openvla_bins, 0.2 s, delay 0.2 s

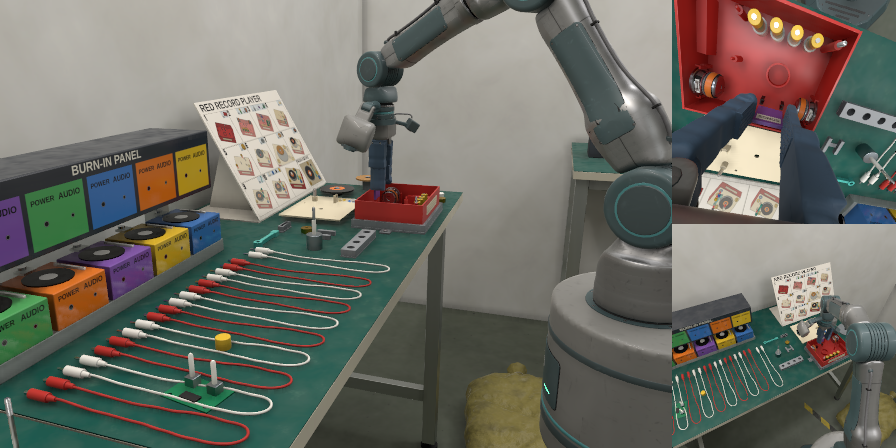R 95 -88 1324, 0 96 27, -34 26 -90, 35. Base. Camera 382, -1 -96 -29

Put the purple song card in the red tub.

128 133 130 128 128 128 1 128 128 128
